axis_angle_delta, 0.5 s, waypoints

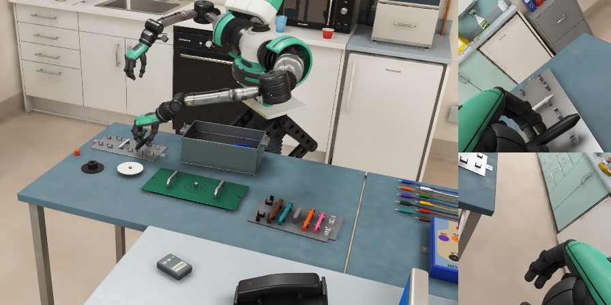R 449 -330 972, -1 0 -100, 97 26 -1, 25, tips 15 27 125, 24 67 126, 6 66 125, -10 40 66, -21 39 60. L 582 138 895, 12 -12 -98, -68 71 -17, 12, tips 15 -33 125, 24 -60 126, 6 -60 126, -10 -41 66, -21 -39 60. Base. Camera 1170 1825 1750, -43 -78 -45, -89 46 6

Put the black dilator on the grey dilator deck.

right position: 0.0 0.0 0.0; gripper: 2.5; thumb: 0.0 0.0 0.0; index: 0.0 0.1 0.0; middle: 0.0 0.0 0.0; ring: 0.0 0.0 0.0; little: 0.0 0.0 0.0
left position: -1.9 4.5 8.6; rotation: 0.61 0.76 -0.22 1.8; gripper: 0.0; thumb: 0.1 -1.4 -0.5; index: -0.1 0.6 -0.3; middle: -0.1 0.6 -0.3; ring: 0.0 0.0 -0.5; little: 0.2 0.0 -0.5
base: 0.0 0.0 0.0
